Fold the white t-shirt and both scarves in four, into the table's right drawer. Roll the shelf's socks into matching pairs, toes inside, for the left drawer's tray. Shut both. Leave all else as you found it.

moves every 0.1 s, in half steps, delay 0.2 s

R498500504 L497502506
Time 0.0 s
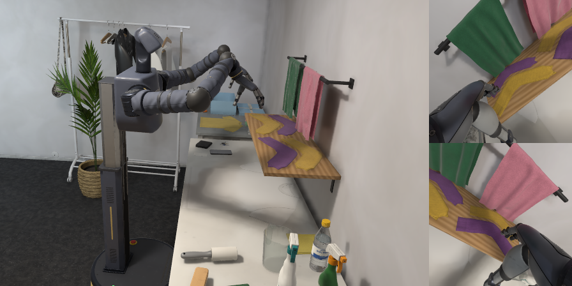C520 R543601652501600499600499493096t515488623i521606624m504606625r487607622l472604602e490580592 L543603766504600502400503506096t515512623i521394624m504394625r487393622l472396602e467603819

hold
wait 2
R504502504
hold
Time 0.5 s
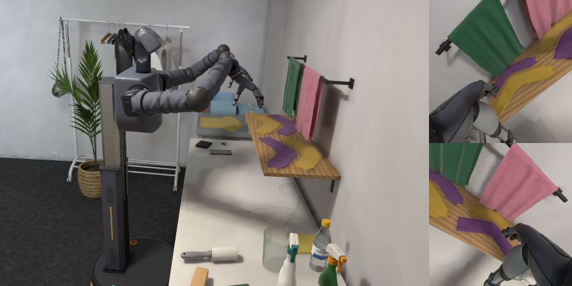C520 R543600652501600499600499493096t515488623i521606624m504606625r487607622l472604602e490580592 L543603766503600502400503506096t515512623i521394624m504394625r487393622l472396602e468603819

R502502504
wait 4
R501502506
R501506512504500502500
R500514522512500503500
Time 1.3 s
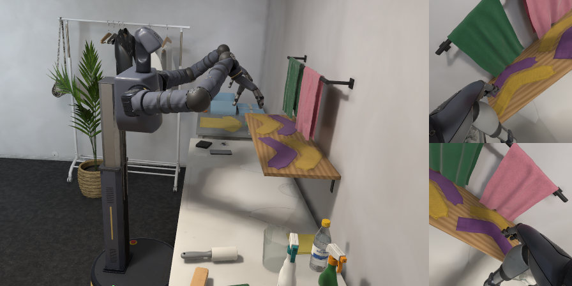C520 R543601652501600499600499493096t515488623i521606624m504606625r487607622l472604602e490580592 L543603766503600502400503506096t515512623i521394624m504394625r487393622l472396602e468603819

R501520532522502506500
R500526544531502511500e478536454
R496530558539504516500e478538454
R491532567546506521500e480544456
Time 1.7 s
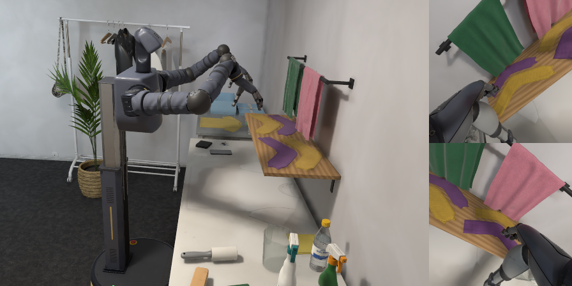C520 R543604659496599514600505492096t515488623i521606624m504606625r487607622l472604602e491584592 L543603766503600502400503506096t515512623i521394624m504394625r487393622l472396602e468603819

R488530577556510526500e480552456
R486526583563514532500e482560460
R484520587568518541500e478566456
R484510587576522550500e478570460
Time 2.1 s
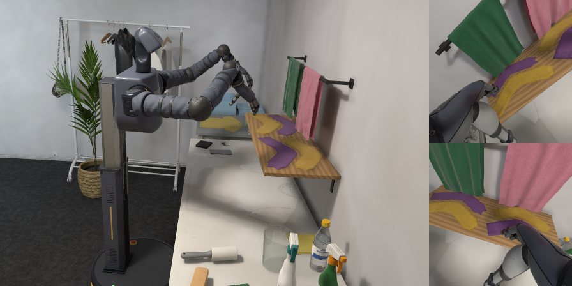C520 R540610676482584552596526491096t515488623i521606624m504606625r487607622l472604602e492592592 L543603766503600502400503506096t515512623i521394624m504394625r487393622l472396602e468603819

R486498583581526560500e476574461
R491488575584530570500e472580461
R500476564587534581500e469582465
R511468547588536587500e463588464
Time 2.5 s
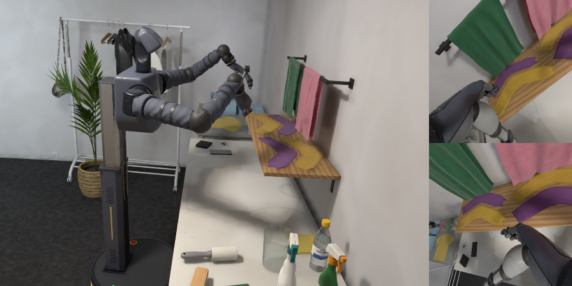C520 R536607694472529591575566502096t515488623i521606624m504606625r487607622l472604602e492605592 L543603766503600502400503506096t515512623i521394624m504394625r487393622l472396602e467603819

R507456529586530585500e456582458
R499448510585524581500e450578455
R499446492584522583500e444578456
R508452475584520587500e440582460
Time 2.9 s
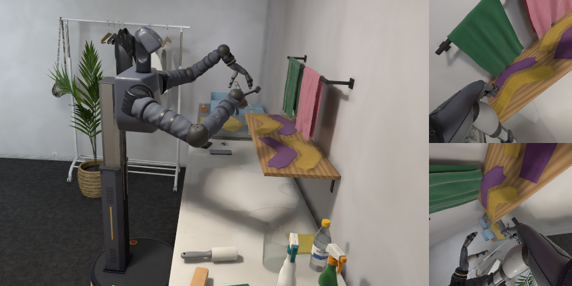C520 R538595701498456590529586542096t515488623i521606624m504606625r487607622l472604602e489620591 L543603766503600502400503506096t515512623i521394624m504394625r487393622l472396602e468603819

R518464458584516589500e435582462
R528484444586514591500
R533504431585514595500
R534526423585514595500
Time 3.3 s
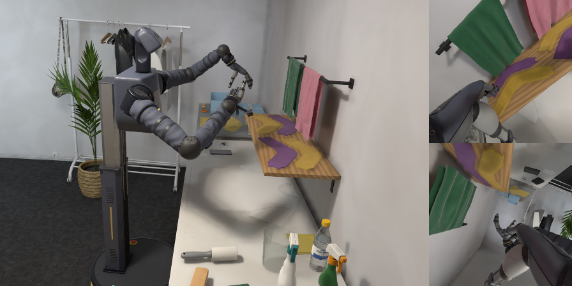C520 R544586689549426547491549587096t515488623i521606624m504606625r487607622l472604602e482632588 L543603766503600502400503506096t515512623i521394624m504394625r487393622l472396602e468603819

R530544419583514593500e416582476
R524566420584514589500e412576475
R516584423582514586500e410564473
R505598428580516582500e410556471
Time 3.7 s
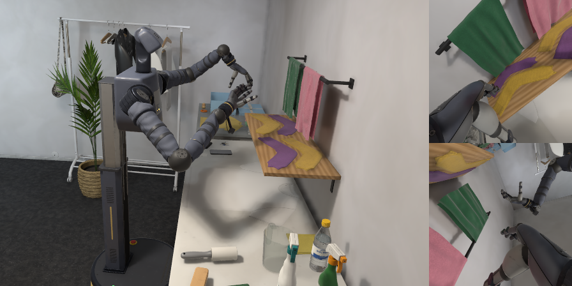C520 R552597669593463502490480597096t515488623i521606624m504606625r487607622l472604602e471645587 L543603766503600502400503506096t515512623i521394624m504394625r487393622l472396602e468603819

R492606435577520580500e413546469
R480612442571522575500e413534467
R469612451565524571500e415524466
R458608458558526566500e419516464
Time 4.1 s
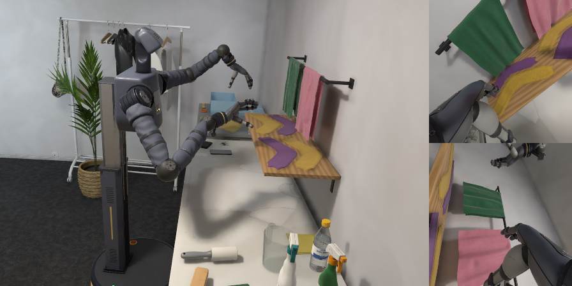C520 R550622654595526486528435570096t515488623i521606624m504606625r487607622l472604602e459656587 L543603766503600502400503506096t515512623i521394624m504394625r487393622l472396602e468603819

R449596465551526557500e423508460
R445582470543526550500e428500457
R442570476538526546500e432494457
R444560480530524541500e436488456
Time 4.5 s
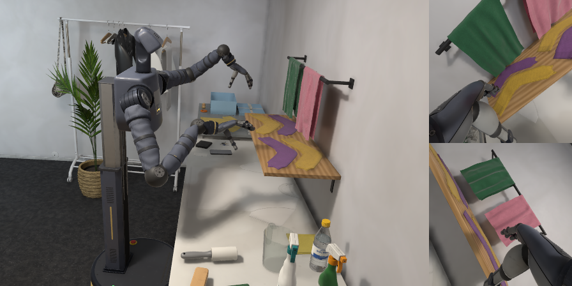C520 R539644645572569490568435534096t515488623i521606624m504606625r487607622l472604602e449661586 L543603766503600502400503506096t515512623i521394624m504394625r487393622l472396602e468603819

R445554485525522535500e438486454
R451544489521518530500e442484454
R459536492516516526500e448482457
R466528495512512521500e452480457
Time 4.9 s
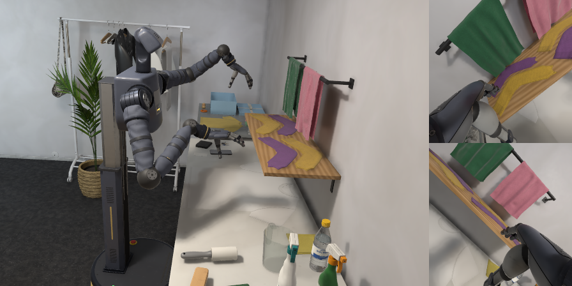C520 R526656641550587497586451510096t515488623i521606624m504606625r487607622l472604602e442663586 L543603766503600502400503506096t515512623i521394624m504394625r487393622l472396602e468603819

R476522498509510515500e454478457
R486516501505506511500
R494510503
hold
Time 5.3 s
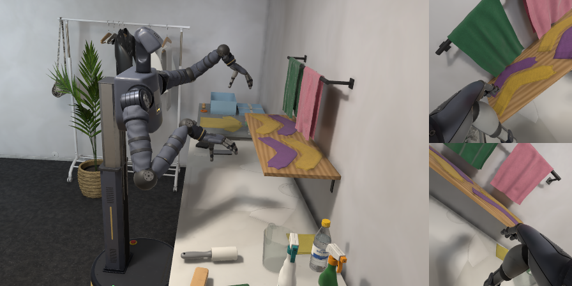C520 R519660640539592500592461500096t515488623i521606624m504606625r487607622l472604602e440664585 L543603766503600502400503506096t515512623i521394624m504394625r487393622l472396602e468603819

hold
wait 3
R503506508
hold
hold
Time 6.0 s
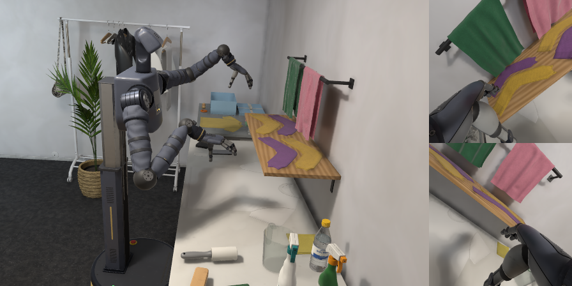C520 R519660640539592500592461500096t515488623i521606624m504606625r487607622l472604602e440664586 L543603766503600502400503506096t515512623i521394624m504394625r487393622l472396602e468603819

hold
L482534504499498494500t500496501i500502501m500501500r500504500l500502501
L461564504497498488500t500484504i500508503m500505501r500506500l500504502
L451580507495498487500t500496501i500504501m500505500l500503502
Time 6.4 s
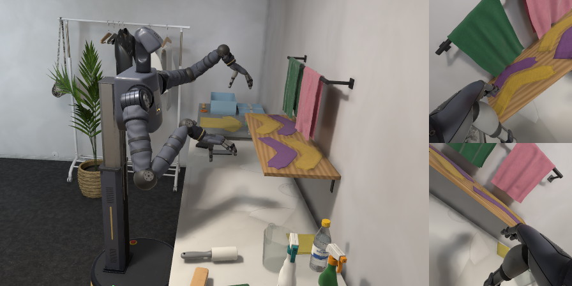C520 R519661640539592500592461500096t515488623i521606624m504606625r487607622l472604602e440664586 L543604766504600502400504506096t515512623i521394624m504394625r487393622l472396602e465603820

L453580507495498487500t500495500i500504500m500508500r500505500l500504502
L461582506497498488500t500501499m500504500r500505500l500505502
L470582503497498488500t500495500i500502499m500504500r500505500l500504502
L476582502497498488500t500494500i500504498m500505500r500505500l500504502
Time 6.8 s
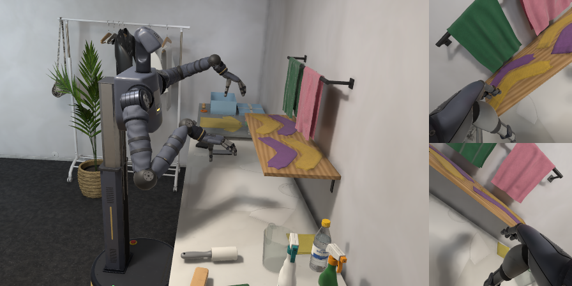C520 R519661640539592500592461500096t515488623i521606624m504606625r487607622l472604602e440664586 L533619766514599501401514503088t515505625i521404627m504401625r488400622l472400605e443600827

L478582502497498488500t500494499i500502498r500505500l500505502
L480584502497500486500i500502498m500505500r500505500l500501501
L482584500497500486500m500505500r500505500l501504502
L486584501499498486500t500497500i500503500m500505500r500505500l501504501
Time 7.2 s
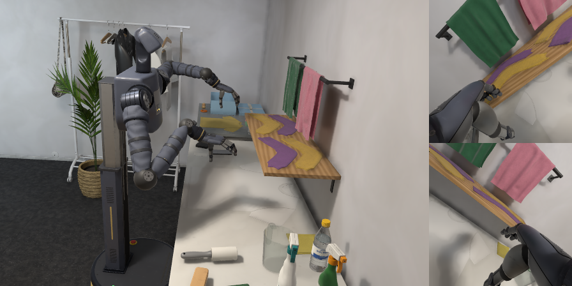C520 R519661640539592500592461500096t515488623i521606624m504606625r487607622l472604602e440664586 L528635766524597500403524501075t515497625i521409626m504406626r488407622l472407608e432593828

L490584501500498484500t500496500m500505500r500505500l501507502
L494586501500498484500t500496500i500503500m500505500r500505500
L496580502499498486500t500496500i500503500m500504500r500503500
L500550502499500490500i500503500m500503500
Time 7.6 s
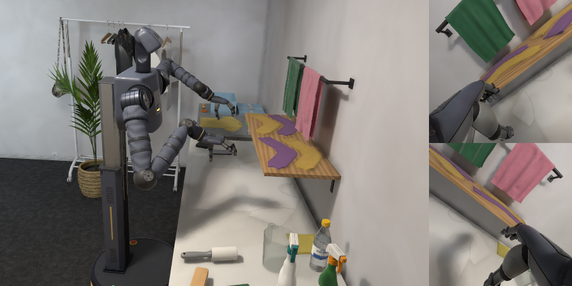C520 R519661640539592500592461500096t515488623i521606624m504606625r487607622l472604602e440664586 L525653765534594500406534501068t515494625i521411626m504412626r488413621l473412609e433593828

L502520504i500504500
Lt500493500m500503500
Lt500499500m500501500
Lt500501500
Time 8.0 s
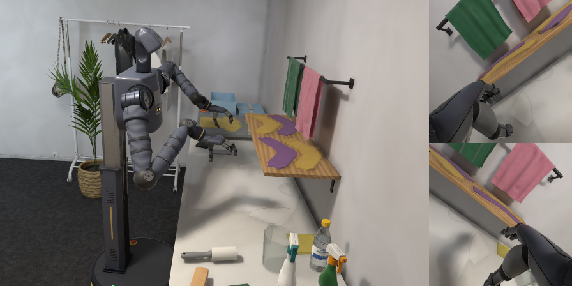C520 R519661640539592500592461500096t515488623i521606624m504606625r487607622l472604602e440664586 L524661765539592499408539500061t515491625i521415626m504415626r488415621l473413609e435596828

Lm500499500
L503506506
L503508508
hold
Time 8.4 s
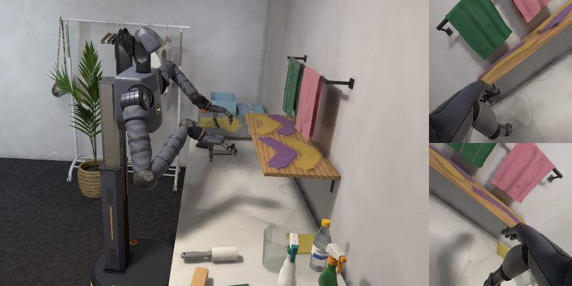C520 R519661640539592500592461500096t515488623i521606624m504606625r487607622l472604602e440664586 L525661765539592500408539501060t515491625i521416626m504416626r488415621l473413609e435596828

hold
hold
B496500501
B485500503
B470500507
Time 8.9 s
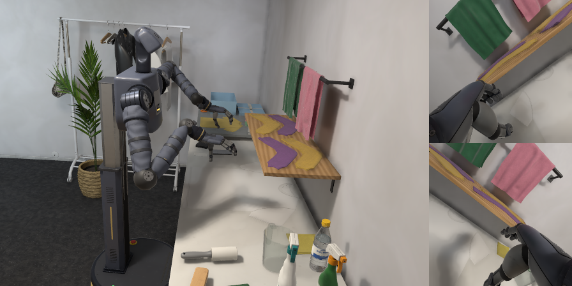C520 R519661640539592500592461500096t515488623i521606624m504606625r487607622l472604602e440664586 L525661765538592500408538501060t515491625i521416626m504416626r488415621l473413609e435596828

B457500510
B447499513
B441499514
B440499513
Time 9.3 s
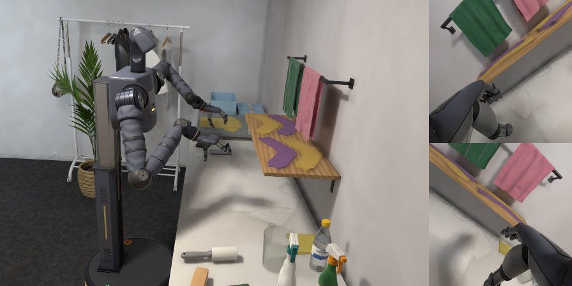C520 R507661643539592501592461502096t515488623i521606624m504606625r487607622l472604602e426664588 L510662769538592501408538499060t515491625i521416626m504416626r488415621l473413609e414596830

B444499511
B452500511
L506506505 B463500508
B476500505
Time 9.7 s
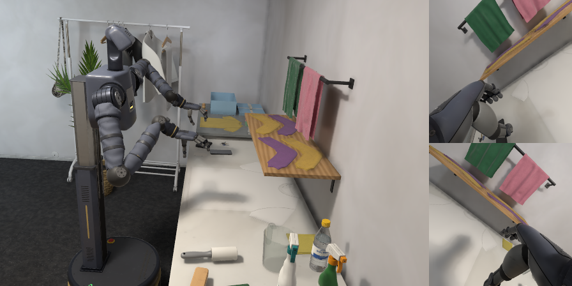C520 R483660649539592503592461506096t515488623i521606624m504606625r487607622l472604602e406664590 L480661774539592502408539495060t515491625i521416626m504416626r488415621l473413609e385596831

hold
hold
hold
hold
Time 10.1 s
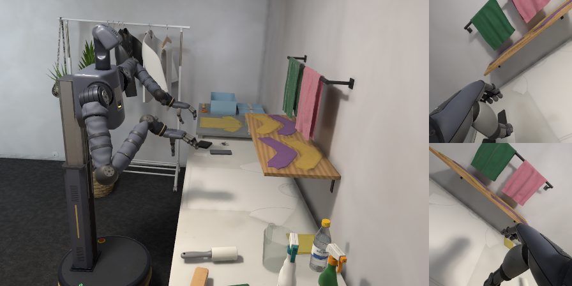C520 R474660650539592503592461507096t515488623i521606624m504606625r487607622l472604602e400664590 L470661776539592503408539494060t515491625i521416626m504416626r488415621l473413609e377596832

hold
hold
hold
hold
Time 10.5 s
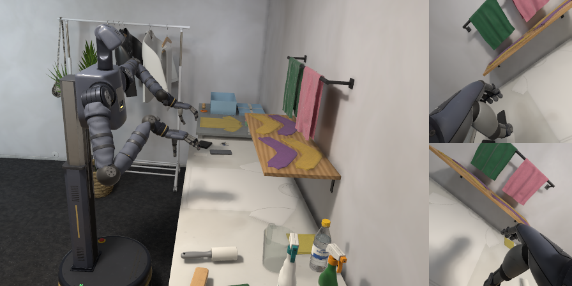C520 R475661650539592503592461507096t515488623i521606624m504606625r487607622l472604602e401664590 L472661776538592503408539494060t515491625i521416626m504416626r488415621l473413609e378596832

R503502506 L501506506500500500500
R499506506 L499508506
R497516506e466490455 L498518504e522544500
R500532504e468506455 L500534504e524560500
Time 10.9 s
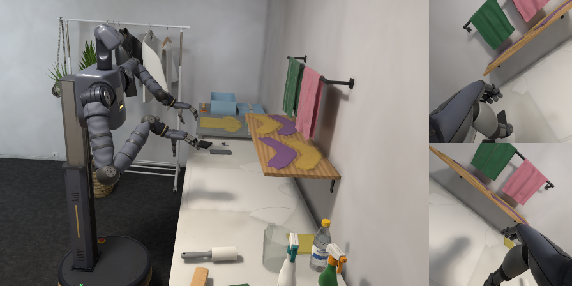C520 R475660650539592503592461507096t515488623i521606624m504606625r487607622l472604602e401664590 L472661776538592503408538494060t515491625i521416626m504416626r488415621l473413609e377596832

R504546504e466518455 L502546504e524568500
R504556504e460520454 L504558504e526574501
R502556504e460518454 L504554504e526574501
R500548504e466516455 L500548504e522570500
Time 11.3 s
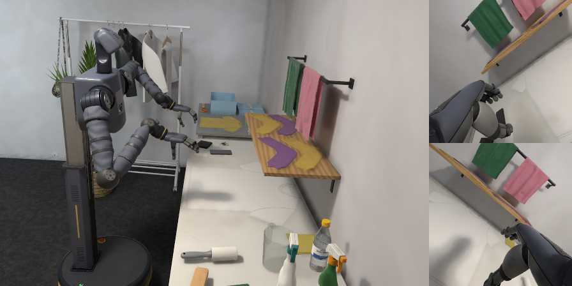C520 R475668650539592503592461507096t515488623i521606624m504606625r487607622l472604602e400672590 L471669776538592503408538494060t515491625i521416626m504416626r488415621l473413609e378604832

R500542504e470516457 L500544504e520568500
R499542506e470518457 L502544504e522568500
R501544506e470518457 L502544504e522566500
R502544504e470518457 L502544504e520566500
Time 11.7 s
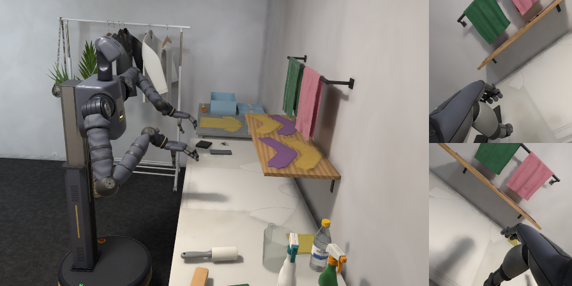C520 R475677650539592503592461507096t515488623i521606624m504606625r487607622l472604602e399680590 L471678776538592503408538494060t515491625i521416626m504416626r488415621l473413609e378613832

R502544504e470518457 L502544504e518568500
R500544504e470518459 L502544504e518568500
R502542504e470518459 L502544504e520566500
R502538504e472516459 L500542504e518564500
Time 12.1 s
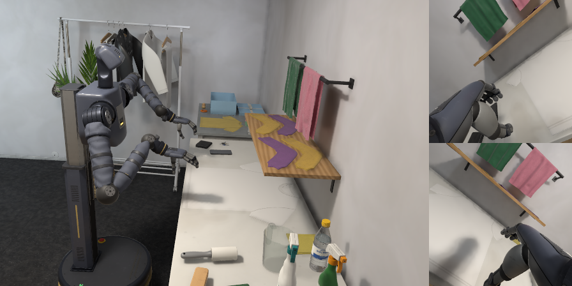C520 R475686651539592503592461507096t515488623i521606624m504606625r487607622l472604602e399689590 L471687776538592503408538494060t515491625i521416626m504416626r488415621l473413609e378622832

R502530504e480514460 L502530504e516558500
Re478500460 Le518542500
L500508504
hold
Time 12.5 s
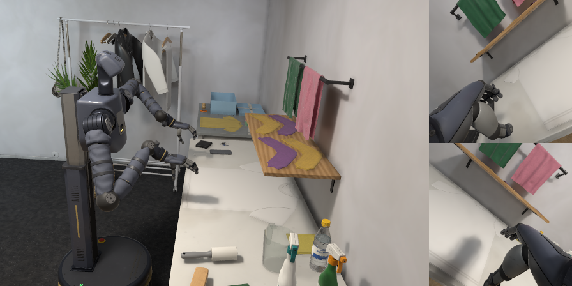C520 R475693650539592503592461507096t515488623i521606624m504606625r487607622l472604602e400696590 L471694776538592503408538494060t515491625i521416626m504416626r488415621l473413609e378629832

hold
hold
R504518502497492506500t500503501i500497501m500497500r500497500l500498501 L505518494500510504500t500499500i500501500m500501500r500501500l500502500
R506532499495482510500t500506502m500498500r500494500l500496502 L509530487503520510500t500494500i500502500m500502500r500503500l500503500
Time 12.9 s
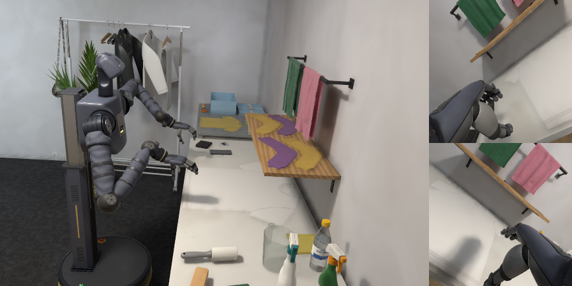C520 R475693650539592503592461507096t515488623i521606624m504606625r487607622l472604602e400696590 L471694776538592503408538494060t515491625i521416626m504416626r488415621l473413609e378629832

R509536495495480512500t500522504i500489503m500494501l500496502 L512536483503526512500t500498500
R507534495495480514500t500505501i500494501m500494500r500495500l500497502 L512536483503526512500t500490499i500505499m500504499r500503500l499502500
R506534497495480514500t500502499i500496500m500495500r500495500l500495503 L512536485503526512500t500499500i500502500m500502500
R506536497495480512500t500499498i500496499m500493500r500495500l500495503 L512536483503526512500t500492499i500504499m500503499r500502500l500502500
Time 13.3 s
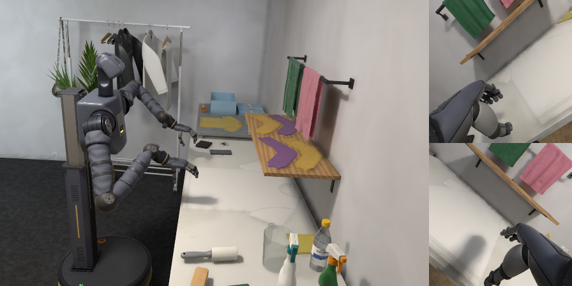C520 R476698649532595504593468519086t515500626i521599626m504602626r488601622l472601604e399691583 L473699772531595499405531508055t515487625i521418626m504418626r488417622l473416609e381632832

R508536497495480512500t500499500i500501500m500499500r500496500 L510536483505524513500t500502500i500501500m500501500
R508536497495480514500t500515501i500493501m500495500r500495500l501497501 L510536481505524513500t500501500i501500500m499500500r500503500l500502500
R506536497495480514500t500503500i500495500m500494500r500495500l500495502 L512536481503526512500i500501500m500501500r500502500
R506536497495480514500t500506499i500492499m500489500r500492500l500494502 L512536483503526512500t500499500i500502500m500503500r500503500l500502500
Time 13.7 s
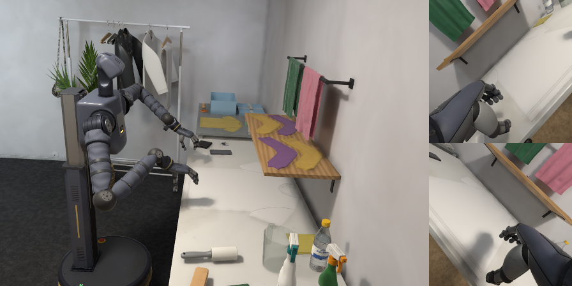C520 R477705648522597505591478535082t515499625i521596626m504596626r488596622l472594607e400686578 L474706768522598498406522527047t515483624i521421625m504421625r488420622l473418609e386638831

R506534497495480514500t500503499i500494499m500489500r500495500l500494501 L510536483505526515500t500493499i500504500m500501500l500502500
R506534497495480512500t500507499i500492499m500488499r500492500 L510534483505526515500t500498500m500502500r500502500l500502500
R506536497495480512500t500508500i500491500m500495500r500495500l500497500 L510536483505526515500t500493500i500504500m500502500l500502500
R506536499495478514500m500495500r500492500l500493500 L510536483503526512500t501486498i500508499m500505499r500502500l500503500
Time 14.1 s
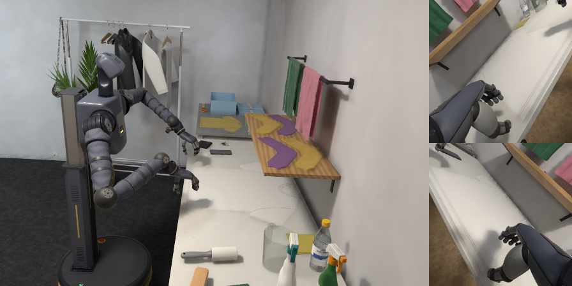C520 R478712646512599503586488549063t515508625i521586626m504585626r488588622l473586610e402682576 L476713763512599497411512544043t515481624i521424625m504422625r488423622l472420609e392643829

R506536499495478514500t500503500i500495500m500495500r500495500l500496500 L510536483503526512500t500499500i500501500m500501500l500502500
R506534499495480512500t500503500i500495500r500495500l500497500 L510534483503526512500t500505500m500501500
R504522500497488508500t500503500m500496500r500495500l500497500 L507522491503518510500t499509501m500500501
Rt500504500
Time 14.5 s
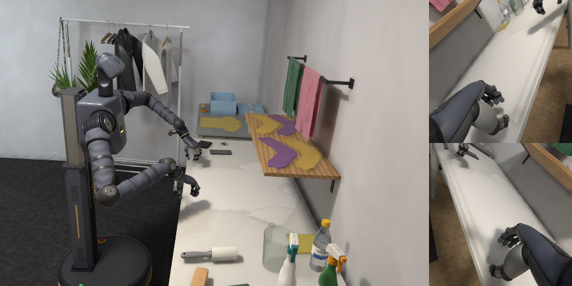C520 R479719644502600501578498562048t515515625i521578626m504577625r488580622l473580610e406680575 L478719759503600499420503560032t516474623i521429625m504425625r488424622l472423609e400649827

Rt500507499i500496500m500498500r500497500
Rt501516497i500491498m500495499 L498504504498500500500
Rt500501500i500501500m500499500
R500504504i500503500m500501500
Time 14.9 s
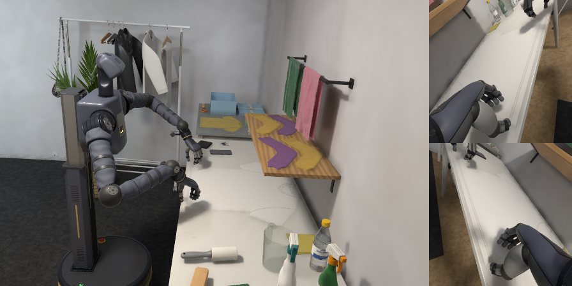C520 R479721644500600500576500565038t515520624i521573626m504574625r488576622l473578610e407679575 L479721758500600500423500564040t515481624i521426625m504426625r488425622l472423609e401649826

Rt499492501
hold
R498504504
L500504502
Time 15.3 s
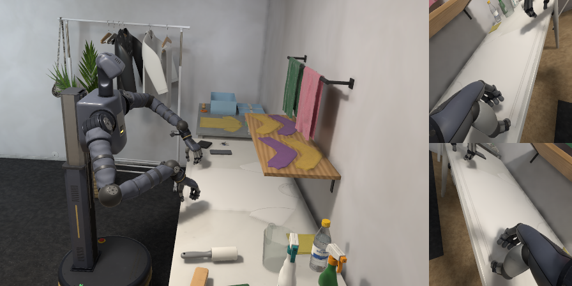C520 R479721644500600500576500565039t515520624i521574625m504574625r488575622l473578610e406679575 L479721758500600500423500564040t515481624i521426625m504426625r488425622l472423609e401649826

R498504504 L500504502
hold
L500504504
hold
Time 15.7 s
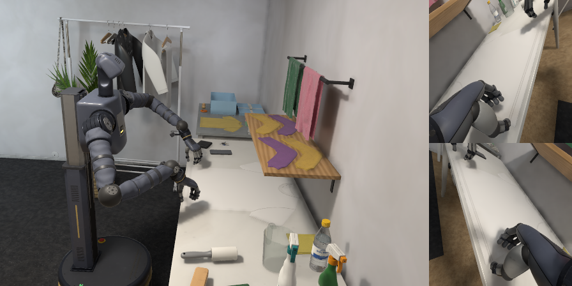C520 R479721644500600500576500565040t515519624i521574625m504574625r488575622l473577610e406679575 L478721758500600500423500564040t515481624i521426625m504426625r488425622l472423609e401649826

R501516506 L502518504
R505540507 L504542502
R505550507 L506552501
R502540504 L506540503
R500526504 L502526504
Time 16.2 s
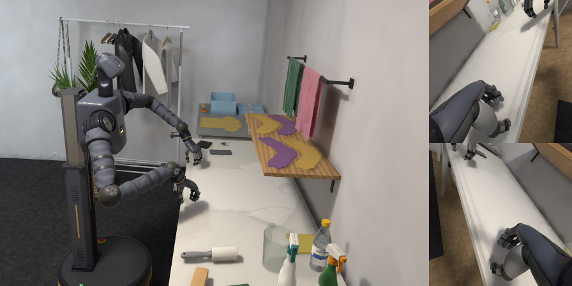C520 R480726644500600500576500565040t515519624i521574625m504574625r488575622l473577610e406682577 L479726758500600500423500564040t515481624i521426625m504426625r488425622l472423609e403652825

R498516504 L500516504
R498510504 L500512504
hold
hold
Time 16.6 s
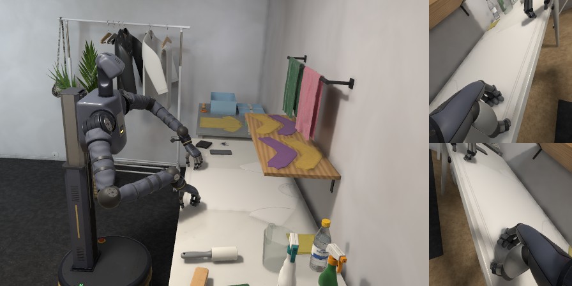C520 R480730644501600500576499565040t515519624i521574625m504574625r488575622l473577610e405683577 L479730757501600499423501564040t515481624i521426625m504426625r488425622l472423609e404653824

Rt501506500i500498500m500499500r500494500l500494500 Lt501494500i500502500m500501500r500506500l500506500
Rt501517497i500492499m500496499 Lt501482497i500508499m500504499
Rt503528492i500486497m500493498 Lt503472492i500514497m500507498
Rt502525492i500486497m500492498r500497500l500496500 Lt502474492i500514497m500508498r500504500l500503500
R498508504t502517494i500488497m500493499r500496500l500496500 Lt502483494i499512497m500508499r500505500l500504500
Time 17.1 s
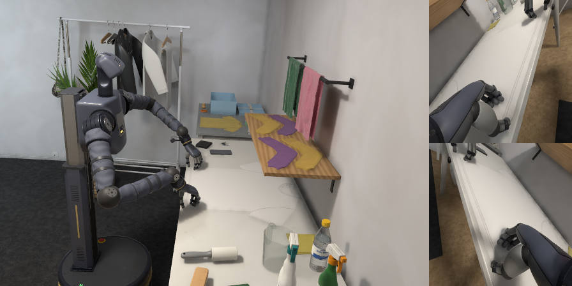C520 R480730644501600501576499565027t516529623i521571625m504572624r488570622l473572610e405683577 L479730757501600499423501564027t515471623i521430625m504428625r488430622l472428609e404654824

Rt500502500i500495499m500496500r500495500l500495500 Lt498520506i500493502m500497502r500499500l500499500
Rt499497503r500495500l500495500 Lt498522507i500491503m500498502r500499500l500499500
Rt499494504i500498501m500499501r500496500l500496500 Lt498520506i501490503m500497502l500499500
Rt499496503i500497501m500498501r500497500l500497499 Lt500501501i500497501r500505500l500505500
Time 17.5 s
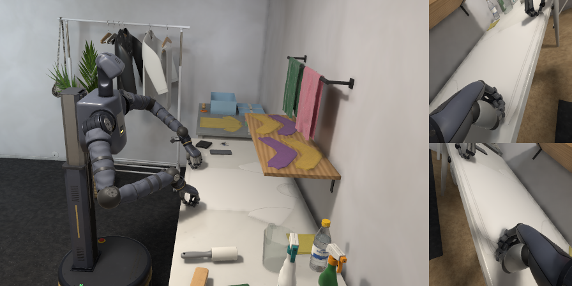C520 R480730644501600501576499565001t517547618i521562623m504564623r488565622l472567610e405683577 L479730757501600499423501564011t516461621i521438623m504434624r488432622l472430609e404654824

Rr500497500l500497499 Lt501486497i500504499m500502499
Rt500497501i500499500r500497500l500497500 Lt502475492i500510497m500505498
Rt499496501r500496500l500497500 Lt502474490i500512497m500506498
Ri500500501r500498500 Lt503473486i499515495m500509498r500501500l500501500
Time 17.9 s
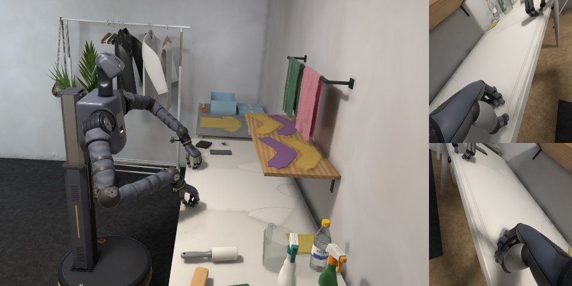C520 R480730644501600501576499565005t516542621i521560624m504563624r488561622l472563609e405683577 L479730757501600499423501564015t516464622i521436624m504433624r488436622l472434609e404654824

Rt499494502i500502501m500500501r500501500l500501500 Lt502484491i499512496m500508498r500502500l500503500
Rt500497502m500501501r500501500l500501500 Lt499519508i500496503m500498503l500502500
Rt501511497i500496498m500497499r499500500l500499500 Lt500514507i500497502m500496503r500503500l500503500
Rt503523490i499489496m500494497r500499500 Lt501500501i500504499m500500501r500504500l500503500
